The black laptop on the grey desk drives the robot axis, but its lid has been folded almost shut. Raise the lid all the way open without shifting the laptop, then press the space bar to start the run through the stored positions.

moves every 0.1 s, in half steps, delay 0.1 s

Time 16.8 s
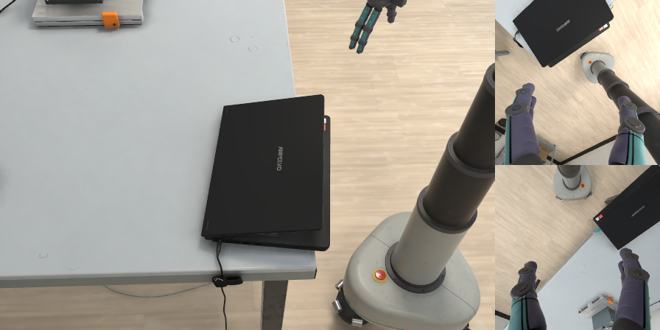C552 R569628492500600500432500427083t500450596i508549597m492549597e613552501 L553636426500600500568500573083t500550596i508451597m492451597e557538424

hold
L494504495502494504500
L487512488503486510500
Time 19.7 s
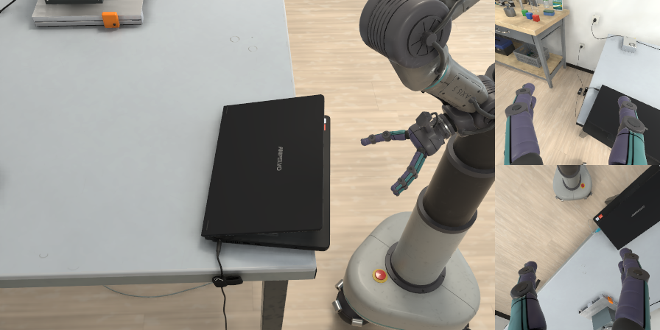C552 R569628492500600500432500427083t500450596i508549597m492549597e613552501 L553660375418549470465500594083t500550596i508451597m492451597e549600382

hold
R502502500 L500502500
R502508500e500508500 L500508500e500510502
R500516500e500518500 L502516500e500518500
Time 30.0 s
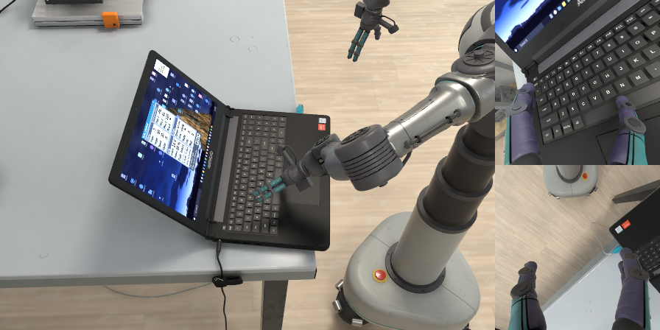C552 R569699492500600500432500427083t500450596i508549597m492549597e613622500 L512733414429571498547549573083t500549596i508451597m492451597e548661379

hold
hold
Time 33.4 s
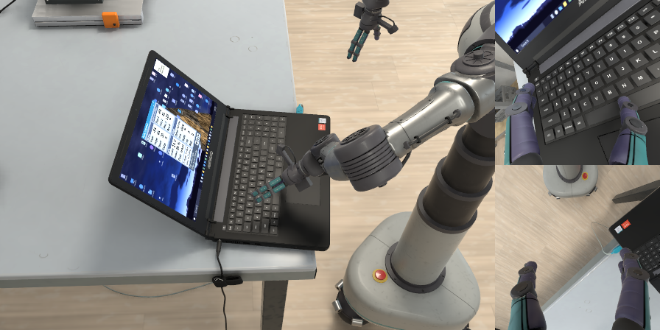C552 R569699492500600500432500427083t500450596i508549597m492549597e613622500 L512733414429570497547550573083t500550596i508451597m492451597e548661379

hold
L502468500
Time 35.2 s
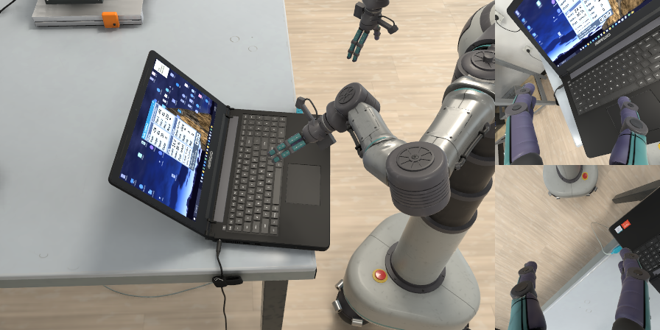C552 R569699492500600500432500427083t500450596i508549597m492549597e613622500 L519698413429570497547550573083t500550596i508451597m492451597e563652362

hold
hold
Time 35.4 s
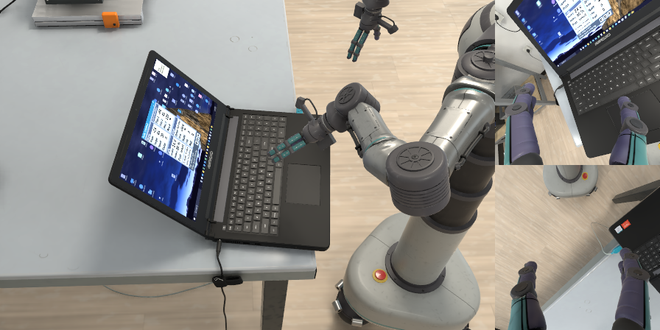C552 R569699492500600500432500427083t500450596i508549597m492549597e613622500 L519698413429570497547550573083t500550596i508451597m492451597e563652362

hold
hold
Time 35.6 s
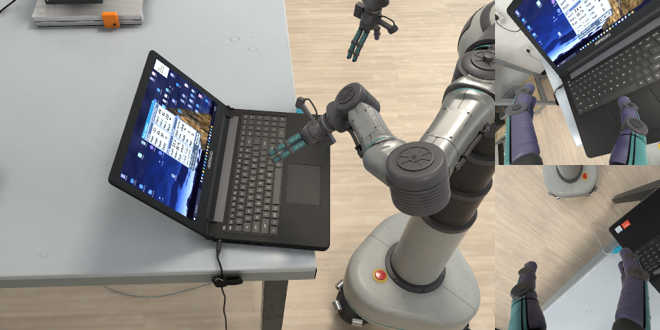C552 R569699492500600500432500427083t500450596i508549597m492549597e613622500 L519698413429570497547550573083t500550596i508451597m492451597e563652362

hold
hold
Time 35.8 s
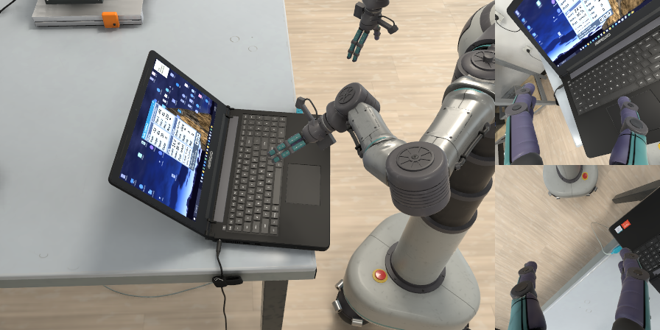C552 R569699492500600500432500427083t500450596i508549597m492549597e613622500 L519698413429570497547550573083t500550596i508451597m492451597e563652362

hold
hold
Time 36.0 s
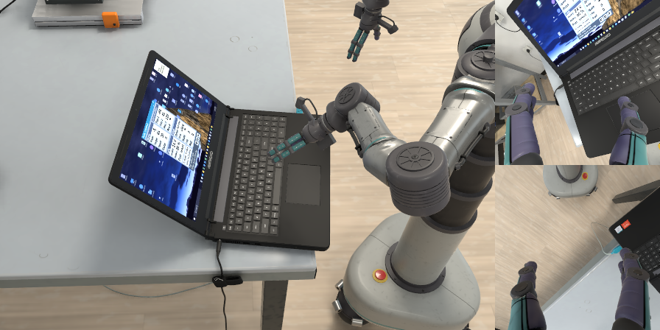C552 R569699492500600500432500427083t500450596i508549597m492549597e613622500 L519698413429570497547550573083t500550596i508451597m492451597e563652362

hold
hold
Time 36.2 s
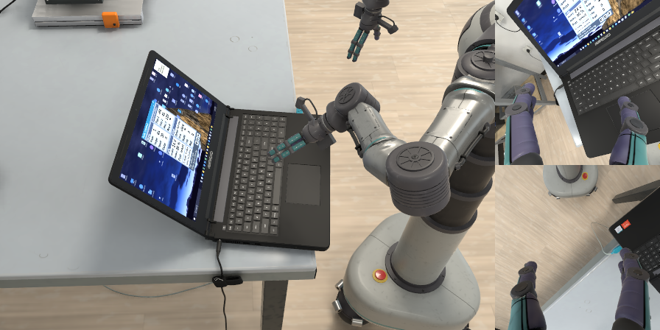C552 R569699492500600500432500427083t500450596i508549597m492549597e613622500 L519698413429570497547550573083t500550596i508451597m492451597e563652362

hold
hold
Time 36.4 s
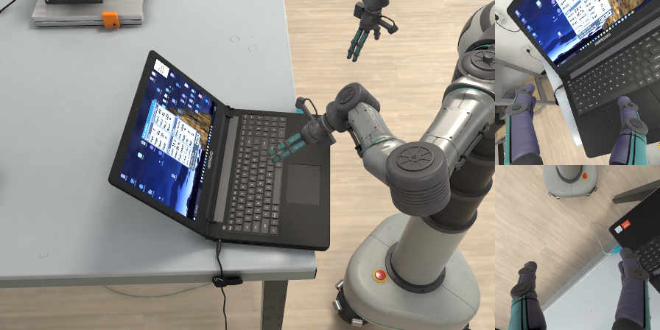C552 R569699492500600500432500427083t500450596i508549597m492549597e613622500 L519698413429570497547550573083t500550596i508451597m492451597e563652362

hold
hold
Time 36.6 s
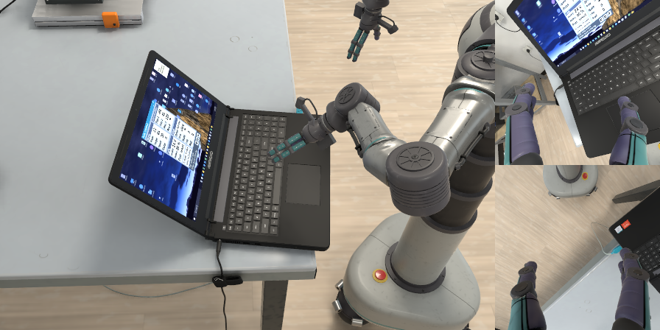C552 R569699492500600500432500427083t500450596i508549597m492549597e613622500 L519698413429570497547550573083t500550596i508451597m492451597e563652362

hold
hold
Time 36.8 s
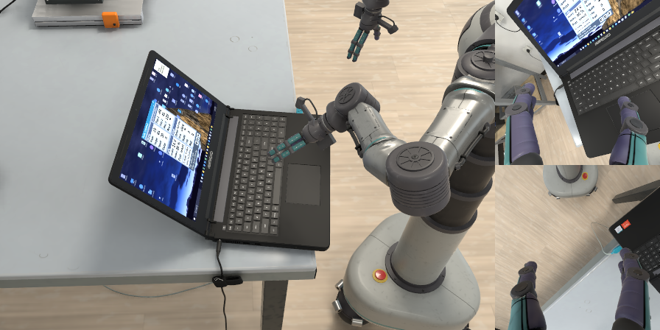C552 R569699492500600500432500427083t500450596i508549597m492549597e613622500 L519698413429570497547550573083t500550596i508451597m492451597e563652362

hold
hold
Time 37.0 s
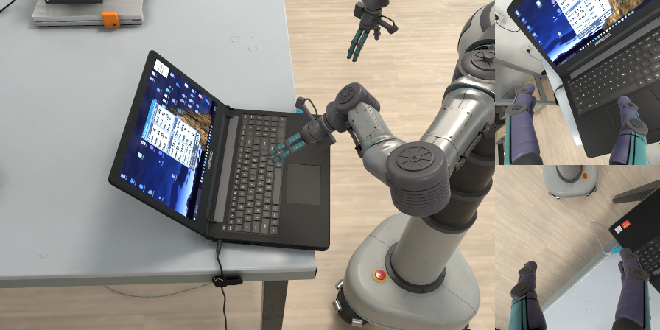C552 R569699492500600500432500427083t500450596i508549597m492549597e613622500 L519698413429570497547550573083t500550596i508451597m492451597e563652362

hold
hold
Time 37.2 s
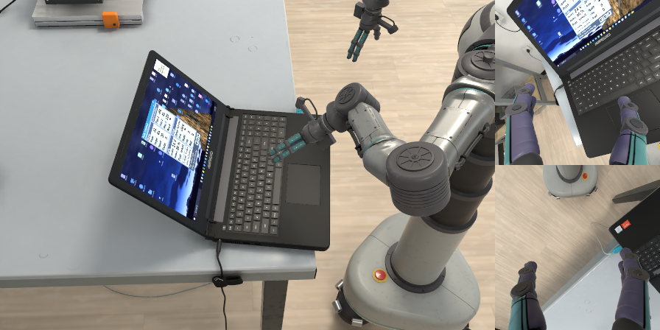C552 R569699492500600500432500427083t500450596i508549597m492549597e613622500 L519698413429570497547550573083t500550596i508451597m492451597e563652362

hold
hold
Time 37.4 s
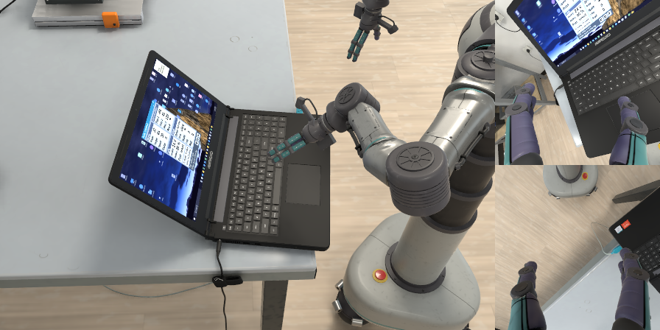C552 R569699492500600500432500427083t500450596i508549597m492549597e613622500 L519698413429570497547550573083t500550596i508451597m492451597e563652362

hold
hold
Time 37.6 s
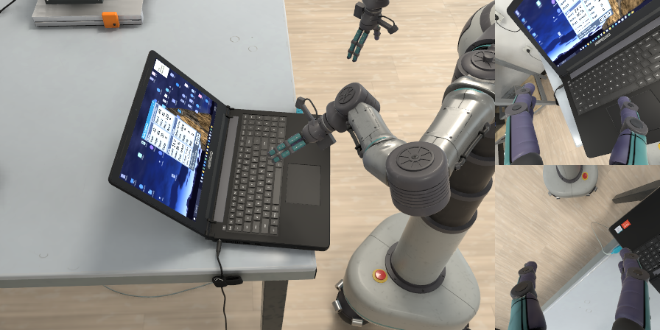C552 R569699492500600500432500427083t500450596i508549597m492549597e613622500 L519698413429570497547550573083t500550596i508451597m492451597e563652362

hold
hold
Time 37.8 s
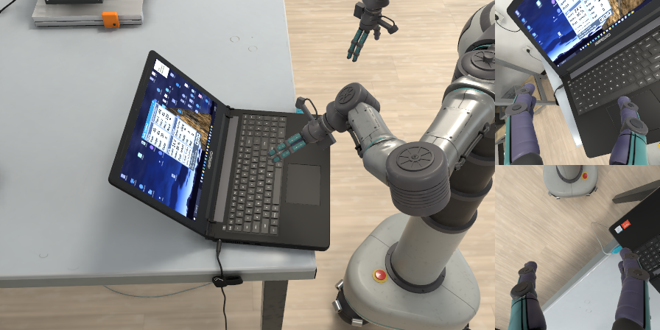C552 R569699492500600500432500427083t500450596i508549597m492549597e613622500 L519698413429570497547550573083t500550596i508451597m492451597e563652362

hold
hold
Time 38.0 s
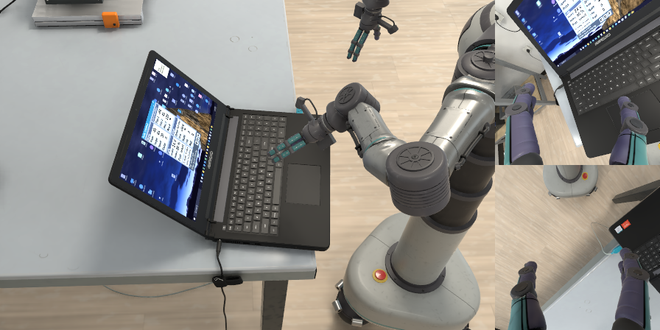C552 R569699492500600500432500427083t500450596i508549597m492549597e613622500 L519698413429570497547550573083t500550596i508451597m492451597e563652362

hold
hold
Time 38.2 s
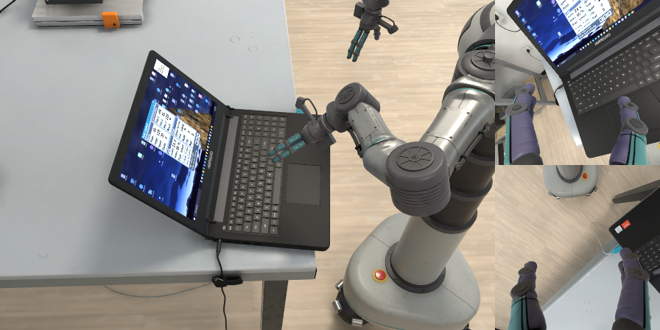C552 R569699492500600500432500427083t500450596i508549597m492549597e613622500 L519698413429570497547550573083t500550596i508451597m492451597e563652362

hold
hold
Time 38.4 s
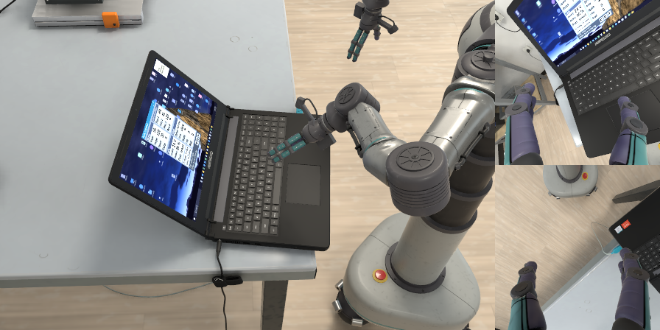C552 R569699492500600500432500427083t500450596i508549597m492549597e613622500 L519698413429570497547550573083t500550596i508451597m492451597e563652362

hold
hold
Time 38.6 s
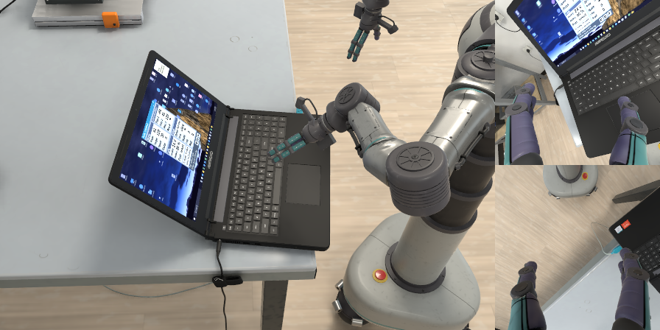C552 R569699492500600500432500427083t500450596i508549597m492549597e613622500 L519698413429570497547550573083t500550596i508451597m492451597e563652362

hold
hold
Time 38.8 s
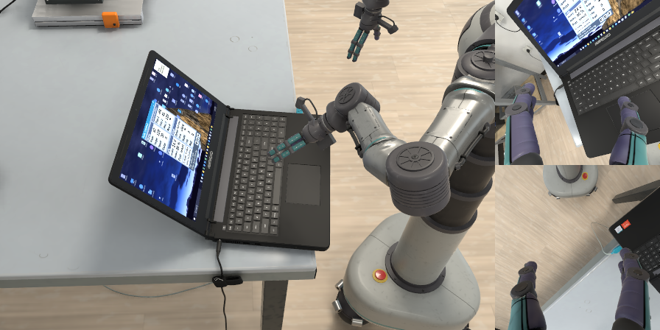C552 R569699492500600500432500427083t500450596i508549597m492549597e613622500 L519698413429570497547550573083t500550596i508451597m492451597e563652362

hold
hold
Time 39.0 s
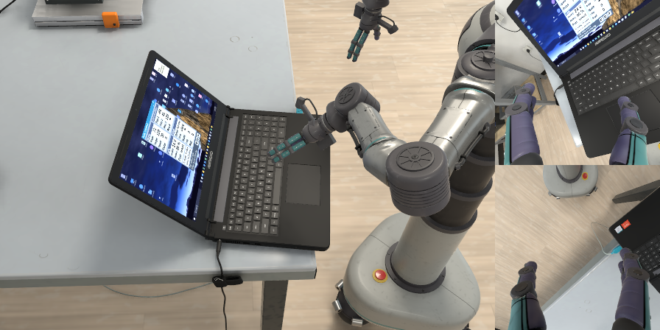C552 R569699492500600500432500427083t500450596i508549597m492549597e613622500 L519698413429570497547550573083t500550596i508451597m492451597e563652362

hold
hold
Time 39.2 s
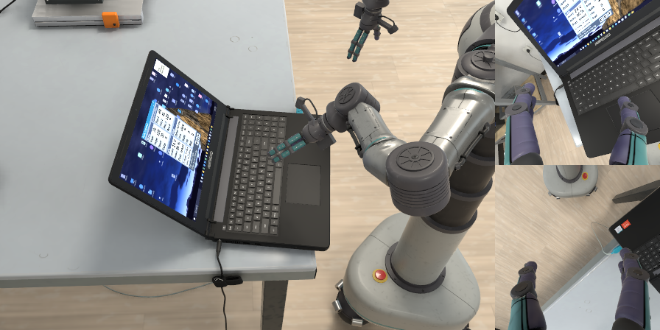C552 R569699492500600500432500427083t500450596i508549597m492549597e613622500 L519698413429570497547550573083t500550596i508451597m492451597e563652362

hold
hold
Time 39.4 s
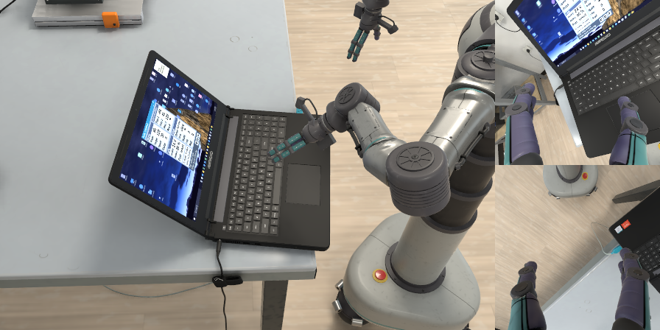C552 R569699492500600500432500427083t500450596i508549597m492549597e613622500 L519698413429570497547550573083t500550596i508451597m492451597e563652362

hold
hold
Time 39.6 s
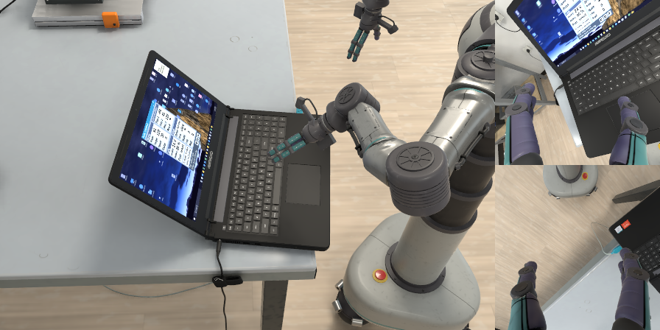C552 R569699492500600500432500427083t500450596i508549597m492549597e613622500 L519698413429570497547550573083t500550596i508451597m492451597e563652362

hold
hold
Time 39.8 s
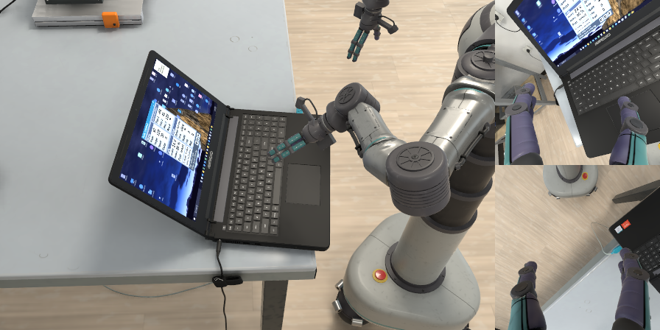C552 R569699492500600500432500427083t500450596i508549597m492549597e613622500 L519698413429570497547550573083t500550596i508451597m492451597e563652362

hold
hold
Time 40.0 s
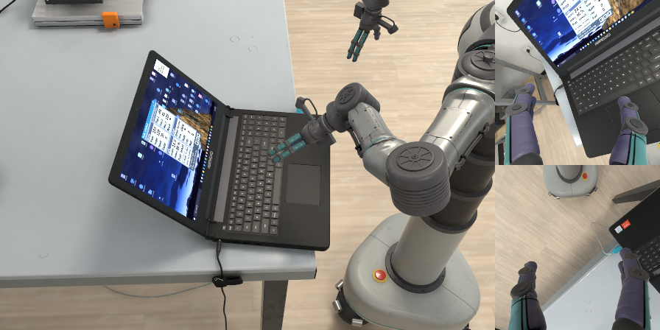C552 R569699492500600500432500427083t500450596i508549597m492549597e613622500 L519698413429570497547550573083t500550596i508451597m492451597e563652362

hold
hold
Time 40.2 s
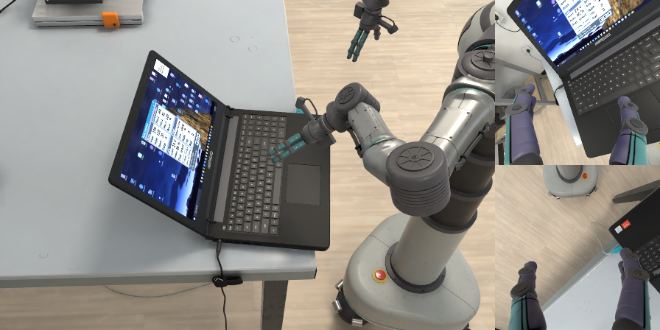C552 R569699492500600500432500427083t500450596i508549597m492549597e613622500 L519698413429570497547550573083t500550596i508451597m492451597e563652362

hold
hold
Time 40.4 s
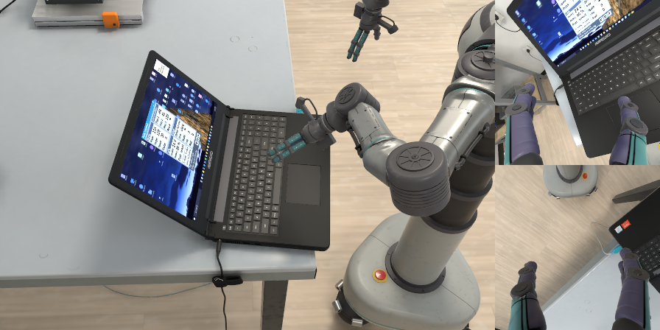C552 R569699492500600500432500427083t500450596i508549597m492549597e613622500 L519698413429570497547550573083t500550596i508451597m492451597e563652362

hold
hold
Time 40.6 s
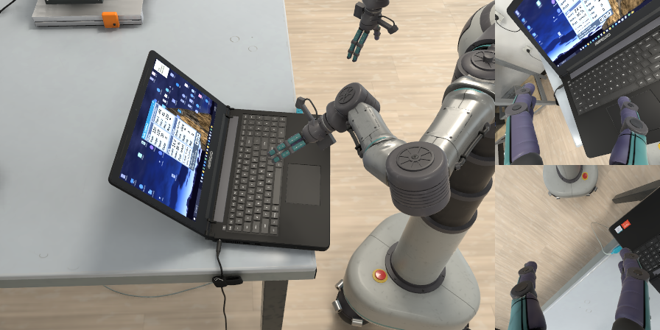C552 R569699492500600500432500427083t500450596i508549597m492549597e613622500 L519698413429570497547550573083t500550596i508451597m492451597e563652362

hold
hold
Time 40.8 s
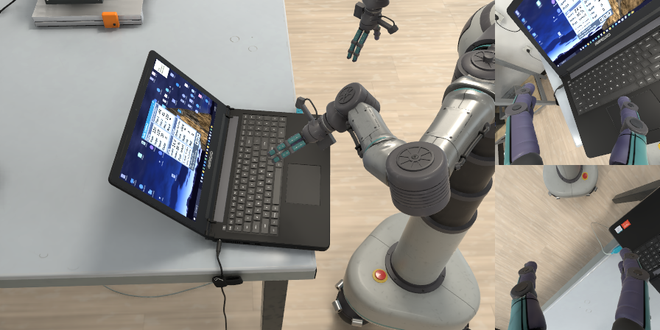C552 R569699492500600500432500427083t500450596i508549597m492549597e613622500 L519698413429570497547550573083t500550596i508451597m492451597e563652362

hold
hold
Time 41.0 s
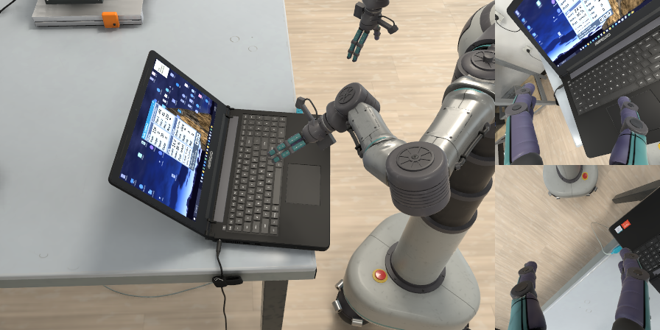C552 R569699492500600500432500427083t500450596i508549597m492549597e613622500 L519698413429570497547550573083t500550596i508451597m492451597e563652362

hold
hold
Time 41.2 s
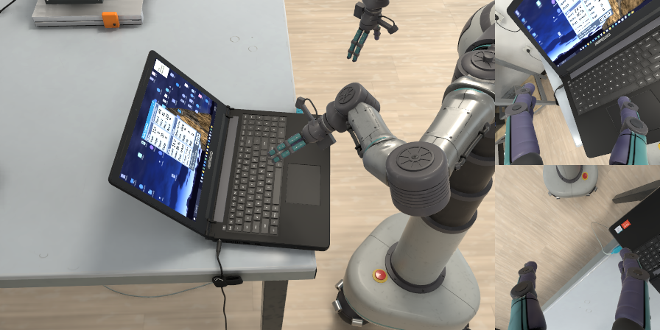C552 R569699492500600500432500427083t500450596i508549597m492549597e613622500 L519698413429570497547550573083t500550596i508451597m492451597e563652362

hold
hold
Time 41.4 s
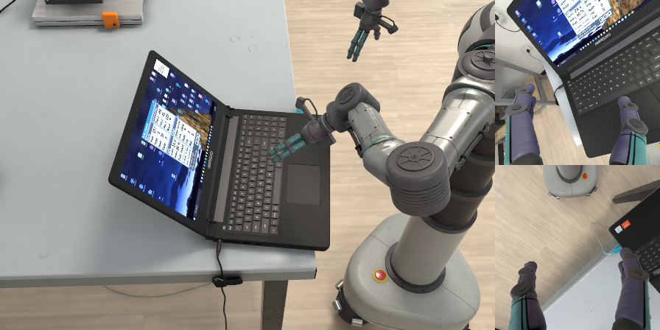C552 R569699492500600500432500427083t500450596i508549597m492549597e613622500 L519698413429570497547550573083t500550596i508451597m492451597e563652362

hold
hold
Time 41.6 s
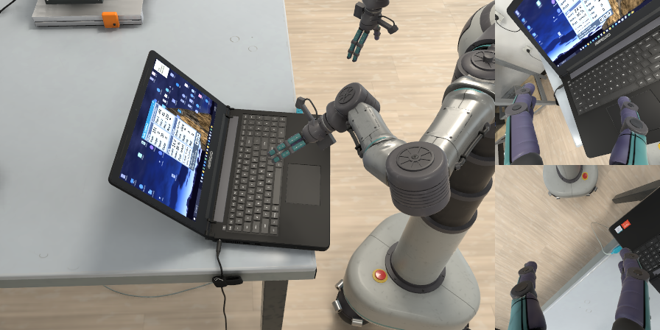C552 R569699492500600500432500427083t500450596i508549597m492549597e613622500 L519698413429570497547550573083t500550596i508451597m492451597e563652362

hold
hold
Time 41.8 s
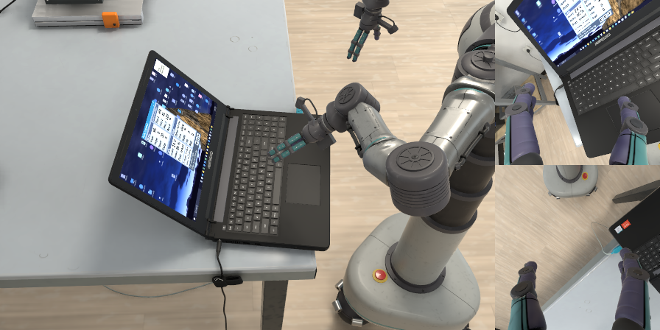C552 R569699492500600500432500427083t500450596i508549597m492549597e613622500 L519698413429570497547550573083t500550596i508451597m492451597e563652362

hold
hold
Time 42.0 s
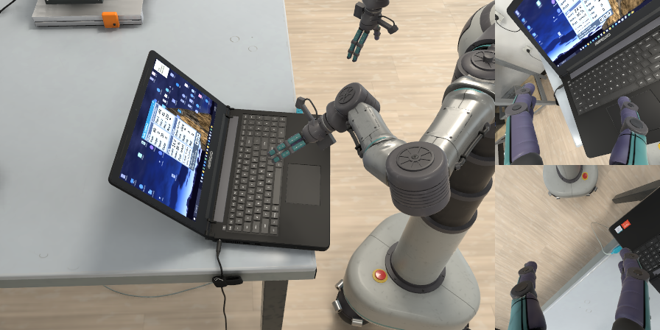C552 R569699492500600500432500427083t500450596i508549597m492549597e613622500 L519698413429570497547550573083t500550596i508451597m492451597e563652362

hold
hold
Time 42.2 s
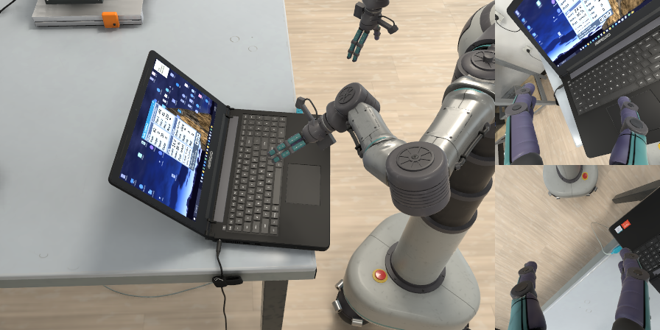C552 R569699492500600500432500427083t500450596i508549597m492549597e613622500 L519698413429570497547550573083t500550596i508451597m492451597e563652362

hold
hold
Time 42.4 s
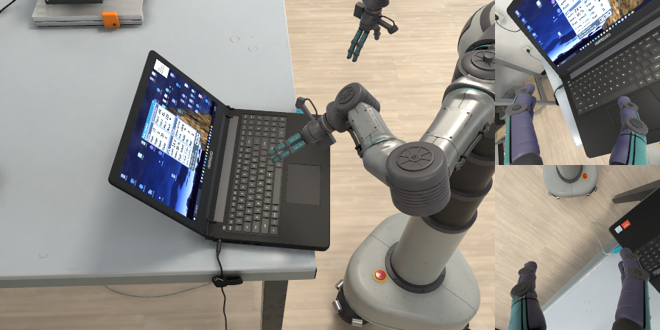C552 R569699492500600500432500427083t500450596i508549597m492549597e613622500 L519698413429570497547550573083t500550596i508451597m492451597e563652362

hold
hold
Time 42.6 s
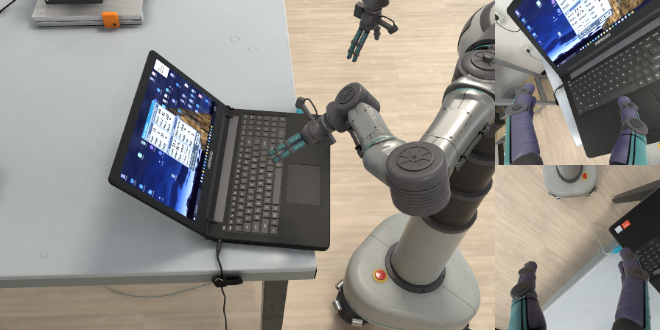C552 R569699492500600500432500427083t500450596i508549597m492549597e613622500 L519698413429570497547550573083t500550596i508451597m492451597e563652362

hold
hold
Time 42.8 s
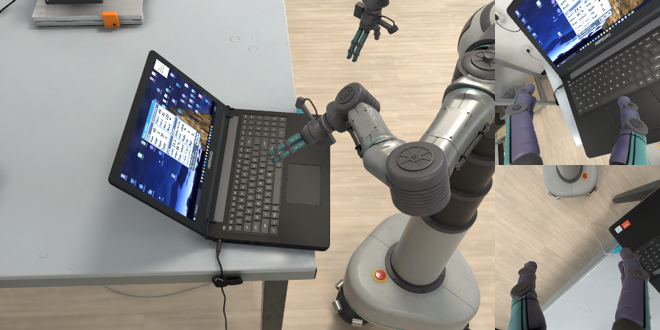C552 R569699492500600500432500427083t500450596i508549597m492549597e613622500 L519698413429570497547550573083t500550596i508451597m492451597e563652362

hold
hold
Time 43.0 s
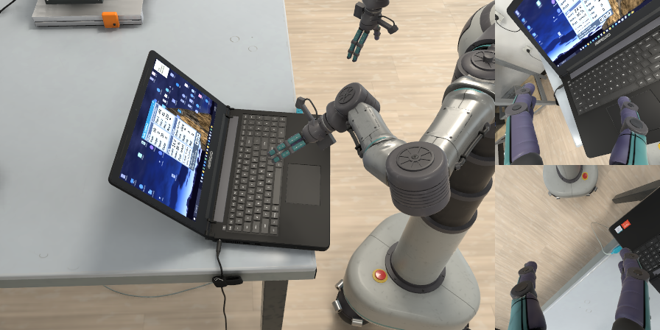C552 R569699492500600500432500427083t500450596i508549597m492549597e613622500 L519698413429570497547550573083t500550596i508451597m492451597e563652362

hold
hold
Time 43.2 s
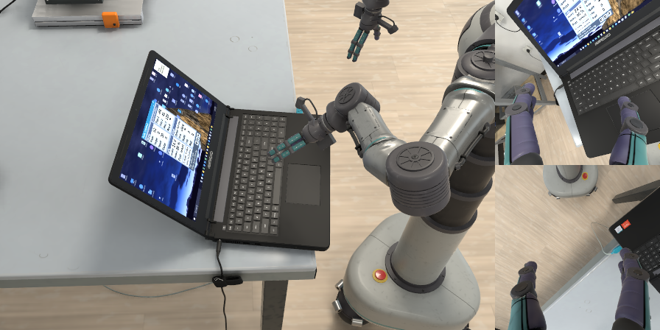C552 R569699492500600500432500427083t500450596i508549597m492549597e613622500 L519698413429570497547550573083t500550596i508451597m492451597e563652362

hold
hold
